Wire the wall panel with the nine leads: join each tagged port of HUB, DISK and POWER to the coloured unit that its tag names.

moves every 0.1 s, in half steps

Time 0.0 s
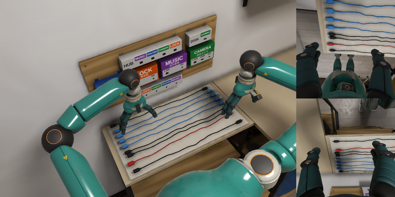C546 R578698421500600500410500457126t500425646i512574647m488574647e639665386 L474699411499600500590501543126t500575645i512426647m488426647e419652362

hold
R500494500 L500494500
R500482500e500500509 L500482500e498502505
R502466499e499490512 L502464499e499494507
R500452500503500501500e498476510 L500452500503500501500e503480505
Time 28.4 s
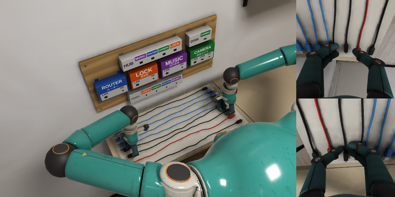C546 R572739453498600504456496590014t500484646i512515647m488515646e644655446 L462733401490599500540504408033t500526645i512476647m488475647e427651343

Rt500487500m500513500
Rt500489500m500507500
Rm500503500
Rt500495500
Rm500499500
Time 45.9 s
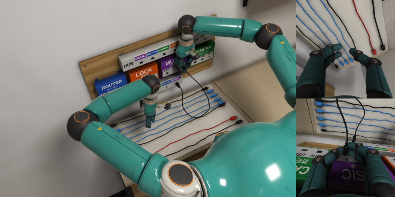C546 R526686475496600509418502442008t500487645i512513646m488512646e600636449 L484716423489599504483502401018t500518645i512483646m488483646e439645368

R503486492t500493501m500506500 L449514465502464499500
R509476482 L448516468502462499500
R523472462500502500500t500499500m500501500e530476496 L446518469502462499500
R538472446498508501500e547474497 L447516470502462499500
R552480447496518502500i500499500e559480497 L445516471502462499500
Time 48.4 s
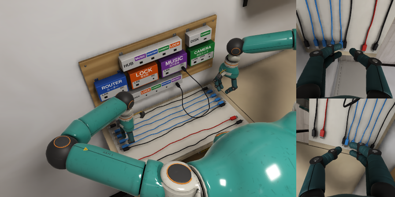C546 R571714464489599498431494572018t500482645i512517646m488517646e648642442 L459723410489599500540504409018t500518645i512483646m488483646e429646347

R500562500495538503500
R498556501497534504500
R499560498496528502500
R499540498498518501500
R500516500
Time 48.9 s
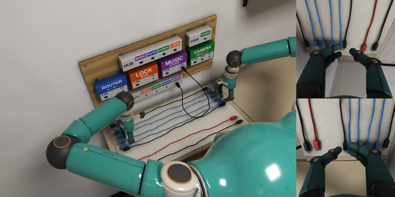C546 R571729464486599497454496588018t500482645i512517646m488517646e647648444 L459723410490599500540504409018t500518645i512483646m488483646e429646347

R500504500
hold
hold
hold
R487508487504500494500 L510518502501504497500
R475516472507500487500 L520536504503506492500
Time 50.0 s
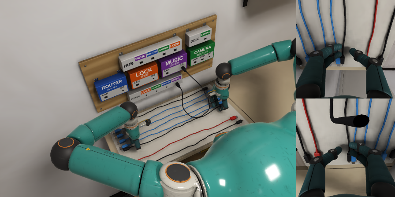C546 R565737458498600504453495588018t500482645i512517646m488517646e636652449 L466737411498600504533504406018t500518645i512483646m488483646e429653349

R504508491 L501524497
R508502485 L503512492
R512500479e509490496 L505504484
R514500475 L507500479
R513498476 L509500473
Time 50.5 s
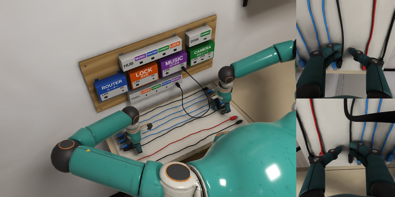C546 R567738453498600504453495588018t500482645i512517646m488517646e638651448 L467740408498600504532504406018t500518645i512483646m488483646e428654348

R512502479 L509502473
R509496482 L508500476
R506484495499500498500 L505496479
R504472509502500495500 L502490486
R509472531504502491500 L489480496499500503500
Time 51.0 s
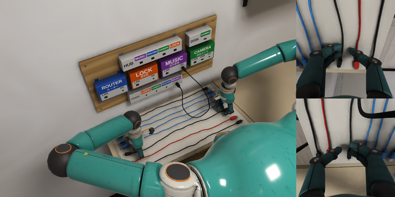C546 R570735451500600505453496588018t500482645i512517646m488517646e640649447 L469739402498600504533504406018t500518645i512483646m488483646e427653344

R513478545507502487500 L475472504498500505500
R510486533505500488500 L460472509496500509500
R504494513 L451478509495498512500
R500500504 L463486507496500511500
R499500503 L482494504498500505500
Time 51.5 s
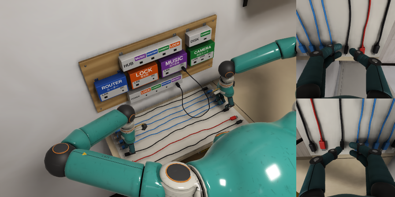C546 R572732458507599508454496588018t500482645i512517646m488517646e639648447 L459733404490600501533504406018t500518645i512483646m488483646e427650343

hold
L500500500
hold
hold
R504508494500506500500t500499500i500501500m500501500 L497508495500506500500t500501500i500499500m500499500
R507518487500514500500 L496518491500512500500
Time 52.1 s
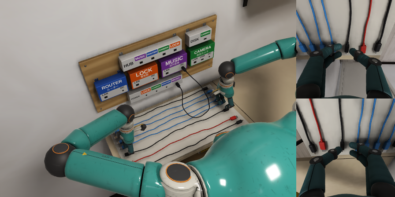C546 R572733457507599508456496590018t500482645i512517646m488517646e639648447 L458734403490599501530504405018t500518645i512483646m488483646e427650343

R507526487500514500500 L494526492500512500500
R505528493500508500500 L496526496500508500500
R505524497500504500500 L496522497500504500500
R503516501 L497516499
R500508500 L498508501
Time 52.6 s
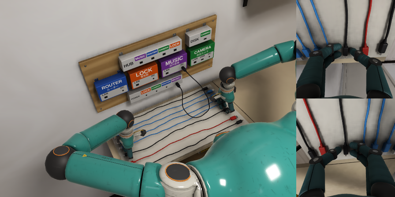C546 R574739455507599507462496592019t500481645i512517646m488518646e639651448 L457740402490599502525504403020t500519645i512482646m488482646e427653342

hold
R500500500
hold
Rt500504500i500497500m500496500 Lt500496500i500504500m500504500
R501502502t500505500i500496500 L500502500m500505500
R501506502t500505500m500495500 L500506500t500495500i500504500
R501506502t500505500i500496500m500495500 L500508500500502500500t500495500i500504500m500505500
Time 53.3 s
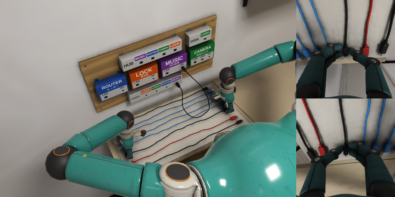C546 R574739456507599507462496592012t500485645i512514646m488515646e639652448 L457740402490599502525504403012t500515645i512485646m488486647e427653342

R501508502t500505500i500496500m500495500 L501508502i500504500m500505500
Rt500499500i500496500m500499500 Lt500501500i500500501m500501500
Rt500505498i500497498m500496498 Lt500491496i500507497m500507497
Rt500514493i500489495m500489495 Lt500482491i500514494m500514493
Rt500524488i500483492m500482492 L500506500t500474486i500519491m500519491
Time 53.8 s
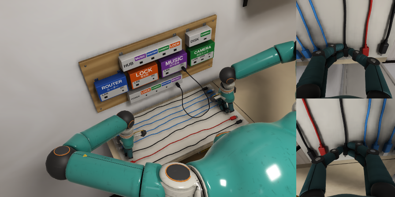C546 R574739456507599507462496592009t500486645i512512646m488512646e639652448 L458740402490599502524504403009t500514645i512487646m488488646e427653343

R500498500502494499500t500525487i500482492m500481492 L502498499500504500500t500476487
R503488496502488499500m500482491 L506488495500510500500
R518478478500480500500t500521489i500484493m500483492e521476489 L521478479501520502500t500480490i500516493m500517493e498480487
R533472454500474500500t500516492i500488495m500487494 L539472458501528502500t500485493i500512495m500513495e498474479
R538468437500470500500 L548466443500532500500
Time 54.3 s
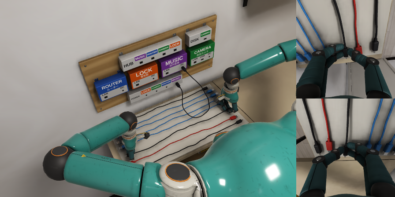C546 R577736451506599509449496586006t500489644i512512646m488512646e643648446 L462737398490599503510505401006t500511644i512488646m488489646e426650340

R527460433500466500500 L544462440500534500500
R500452446499464498500 L531456464497536499500
R471440465499462498500t500517492i500486495m500486494 L520444499498536501500t500482491i500515494m500515493
R456436479499462498500t500516492i500487495 L512440521498538501500t500483492i500514495m500514494
R453434486499462498500 L509440531496538502500t500484493i500513495
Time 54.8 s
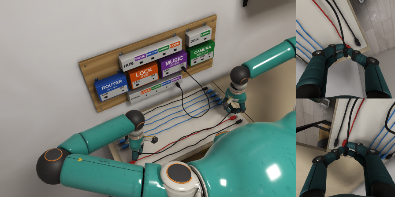C546 R577723439504599511426495567006t500489644i512512646m488512646e644641444 L470725391491599506481504402006t500511644i512488646m488489646e427644335

R450434489499462498500 L505442538496538502500
R449434492499462498500 L503444541498538501500m500513494
R446436495499462498500 L500448545498538501500
R446438500499462498500 L497450548498538501500
R444444503499462498500 L494452550498538501500e511480526
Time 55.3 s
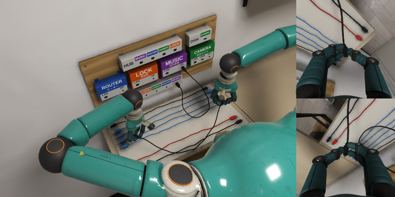C546 R563705436501599512407497536006t500489644i512512646m488512646e634633446 L471710402492599507447502415006t500512645i512488646m488489646e429639341

R436454507499462498500e445476505 L492454551500538500500
R430470512499462498500 L493458553498538501500
R422482519501462497500 L491458554499538503500
R421498521499462498500 L490462556499540503500
R421504526499462498500 L486460558501540502500
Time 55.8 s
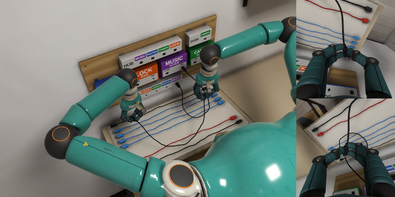C546 R542696440499599511400500497006t500489644i512512646m488512646e617631448 L468697418494599508418500442006t500512645i512488646m488489646e432636349

R423510529499462498500 L486462558500538500500
R422514532500462500500 L486464558498536501500
R424518536500462500500t500517492i500486494 L484470562499530503500
R428524536502462499500t500520490i500484493m500484493 L483474560501522502500
R429532537502464499500t500522488i500482492m500482492 L484486544501512502500
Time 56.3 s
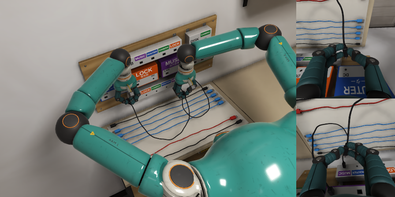C546 R522701449497600509407501463006t500489644i512512646m488512646e598638449 L464688434496600509405499469006t500512645i512488646m488489646e437635360

R433534540500468500500t500523487i500481491m500481491e438526493 L490496525
R448528539500478500500t500520489i500483492m500482492 L495500512e505494506
R465516537502488499500t500523487i500482491m500481491 L499500503500500500500
R481506525t500521489i500483492m500482492
R494502510t500516493i500487495m500486495
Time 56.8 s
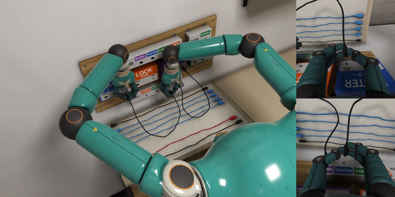C546 R509706458497600509415502447005t500489644i512512646m488512646e586643447 L463687438496600509404498471006t500512645i512488646m488489646e439635362

R499500503
Rm500486494
Rt500517492
hold
hold
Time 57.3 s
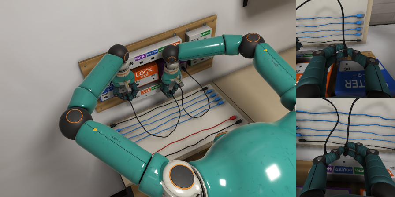C546 R509707458496599509415502447006t500489645i512512646m488512646e586643447 L463687437496599509404498471006t500512645i512488646m488489646e438635362

hold
hold
R497500508498498501500 L496500509500504500500
R495500518 L491500518498506501500
R493502521498498501500 L489500523498506501500
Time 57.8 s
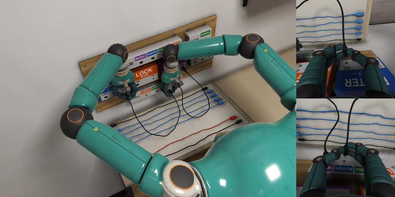C546 R509707460496600509416501446006t500489645i512512646m488512646e586644447 L462687439496600509404498473006t500512645i512488646m488489646e439635364

R493502521501496502500 L491500522499506503500
R495500516 L493500517
R496498511 L495498512
R496498511500502500500 L494498510502500499500
R497500513 L495498512504500500500
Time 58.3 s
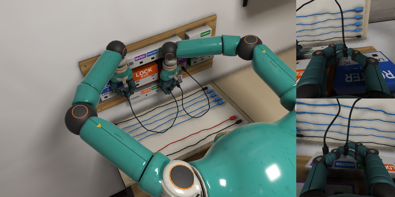C546 R507707464495599509416501445006t500489645i512512646m488512647e584645447 L460687443495600508403497476006t500512645i512488646m488489646e441636367

R495500518503502501500t500518491i500485494m500485493 L492500515t500482491i500514494m500515494
R495500521t500520489i500483492m500483492 L490500521503498501500t500480490i500516493m500517493
R495500527504502503500t500522488i500481492m500480491 L489498523504498500500t500478488i500518492m500519492
R497498530504504503500t500524487i500481491m500480490 L486496525507498501500t500477487i500520491m500520491
R497500526t500523487 L489500519m500520490
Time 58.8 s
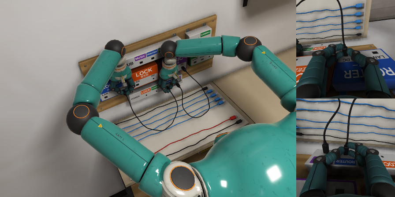C546 R506706466494599510416500446005t500490644i512512646m488512647e583646446 L459687445495599510403498475006t500511644i512487646m488488647e442636368

R497500517503502501500m500479490 L493500513503500501500
R499502507500500500500 L498502505498500501500
R499502498499498498500 L502504499496500500500
R500502496 L503504496496500500500
R499502494499500498500
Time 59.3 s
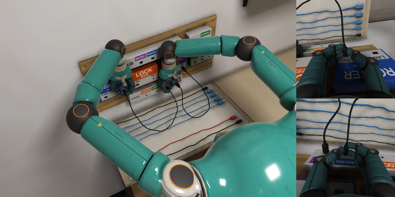C546 R506706466495599509416501445005t500490644i512512646m488512647e583645446 L459687445495600508403497476005t500511644i512488646m488489646e442636368

hold
R500502496
hold
hold
R501500497t500520488i500483492m500482491 L500502500t500479489i500517492m500518492
R499500498t500510495i500491496m500491496 Lt500490495i500509496m500509496
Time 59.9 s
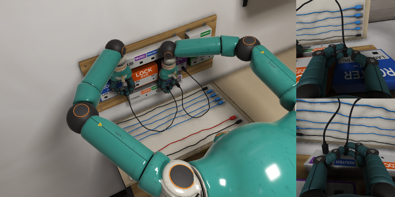C546 R506707466495600509416501445005t500490644i512512646m488512647e583646446 L459687445495600508403497476005t500511644i512488646m488489646e442636368

Rt500497500i500501500m500501499 L497500499t500502500i500499500m500498499
R501496497t500493501i500505500m500505500 L498498496t500507501i500495500m500495500
R504486491t500493501i500506500m500505500 L502488490t500507501i500495500m500494500
R511474481t500494501m500505500 L507476479t500506501i500496500
R523464462500502500500t500498500i500502500m500502500e531468505 L516470456500498500500t500502500i500498500m500498500
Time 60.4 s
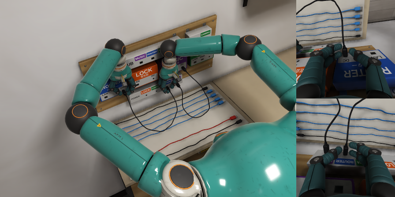C546 R507705464496600508416501445016t500483645i512516646m488516646e584644447 L460685444495600508403497476017t500517645i512483646m488483646e441635367

R536460446499506503500e546462506 L521472434501494497500e477476449
R551458454496518504500e561466510 L509482428501482493500i500501500m500501500
R560454472492528506500 L492492435499472489500
R563458487489534505500 L480504443498466487500
R558454496490536507500 L477502449498464487500
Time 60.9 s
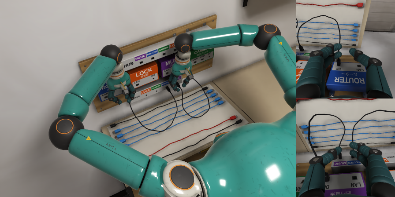C546 R521692454492600505408495462019t500482645i512517646m488518646e601635449 L460680426500600508409503458018t500518645i512483646m488483646e434633351

R559458497490536507500 L472508453498464487500
R561462501490536507500 L470510457500464487500
R563474505488536508500 L467512461500464487500
R564486508488536508500e579492492 L463518465500464487500
R566504512490536507500 L462526472500464487500
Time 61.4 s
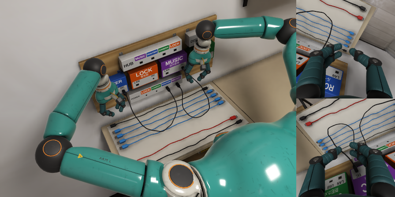C546 R537684455486599500401486496019t500482645i512517646m488518646e621632448 L452684414509599509430513430018t500518645i512483646m488483646e429635336

R565518514490536507500 L462532478499464489500
R563534515490536507500 L464540487499464489500
R558538518492536506500 L469542495501464488500
R555542520492536506500 L473546500500464487500e497508481
R552544519491536509500 L478550500500464487500
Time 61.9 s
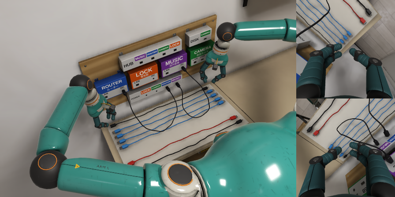C546 R554692459478598498407480531019t500482645i512517646m488518646e640636444 L443694411517598514459519411018t500518645i512483646m488483646e427638328

R553546521491538509500 L482550504501464488500
R552546523490538507500 L486552507499464489500
R549544527490536507500 L487552509501464488500
R546546531492536506500 L489552510501464488500
R543546532492536506500 L491552509501464488500
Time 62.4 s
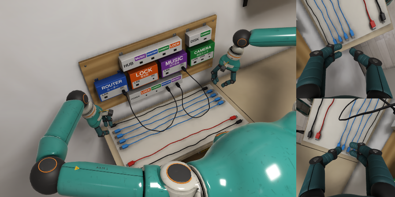C546 R567704466470595498425478562019t500482645i512517646m488518646e654641439 L439708413522596520494522403018t500518645i512483646m488483646e426642327

R537548533491536509500 L494552510500464487500
R526554534491536509500e514510493 L496554509500464487500
R513560531492536506500 L495554512501464488500
R500564531492534506500 L492556520502466490500
R490566534494530505500 L487556529500470491500e499520525
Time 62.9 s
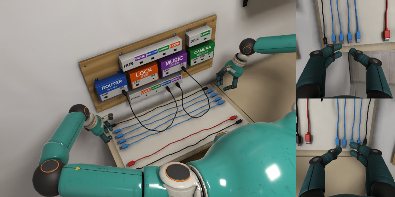C546 R572719475463593501452480585019t500482645i512517646m488518646e657646438 L438723417524593528529521407018t500518645i512483646m488483646e425647328

R478556554496520504500 L478546551499482494500e503524550
R469544571499510503500 L468530574501492497500e507532572
R465530573 L469520569e510530564
R471518563 L478512549e510520547
R483506538 L489504523
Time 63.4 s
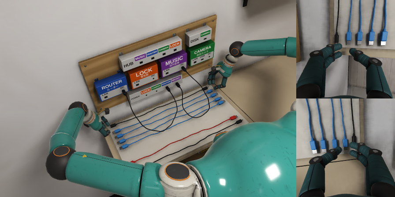C546 R565730492461592503461481590019t500482645i512517646m488518646e644654446 L431731432525592530538519409018t500518645i512483646m488483646e427654343

R494500514
L500498500
R500500500500500500500
hold
hold
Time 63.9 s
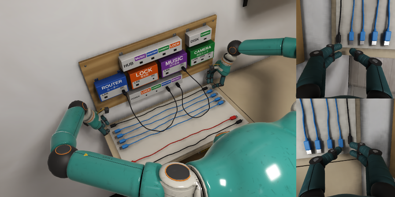C546 R564730494462592503460481590019t500482645i512517646m488518646e643655447 L431731433524592530538520409018t500518645i512483646m488483646e427655344

R486504494506500504500i500501500 L519506506495500498500t500505500i500495500m500495500
R470510488512498505500t500503500i500498500m500498500 L541514515489502496500t500513500i500486500m500487500
R453516495511498504500t500501500 L559518529488502495500t500515500i500484500m500484500
R444518503506500504500t500502500 L562518539491500496500i500488500m500488500
R458512505t500500501 L545514531t500506500
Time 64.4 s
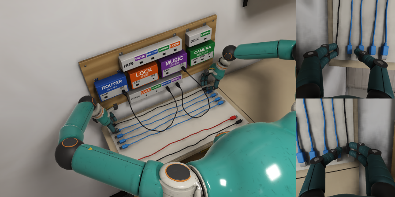C546 R554733493459591509461474588015t500483645i512516646m488516646e639657448 L442734438527593523537512408045t500532645i512469646m488469647e430657353

R482506504 L521506516
Rt500499500 L507500505500502500500
hold
R500500500 L501500502
R498500501
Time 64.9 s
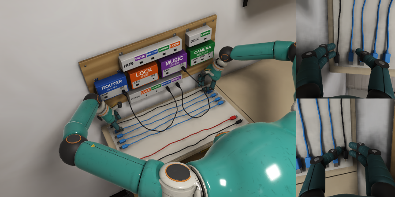C546 R552734493458590509461473588016t500483645i512516646m488516646e637658449 L445735441528593522537511408050t500534645i512467646m488467647e431658356

L501500502
hold
hold
R498502501 L499502503
R496508502 L501508502
R496514502 L503514501
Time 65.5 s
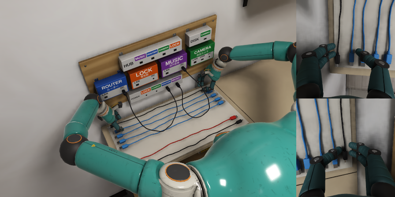C546 R552734494458590509461473588016t500483645i512516646m488516646e636658449 L445736441528593523537512408050t500534645i512467646m488467647e432658356

R496518500 L504518503e504502507
R496520500 L502520504
R497514499 L502514504
R498508501
R499504503 L501504502
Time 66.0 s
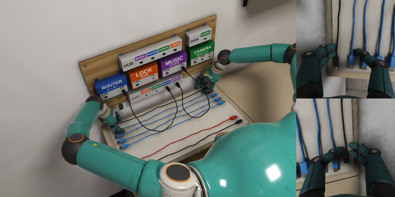C546 R551738493458590509461473588016t500483645i512516646m488516646e635661449 L445740441528593523537511408050t500534645i512467646m488467647e432660358

hold
hold
R503504496t500496501i500504501m500504501 L503502496t500504500i500496500m500496500
R504504491t500495501 L506502490t500511500i500491500m500491500
R508502485496500497500t500493501m500504500e505488497 L509502482t500513500
R512502479494500496500t500492502i500502500 L511502472497498499500t500513501
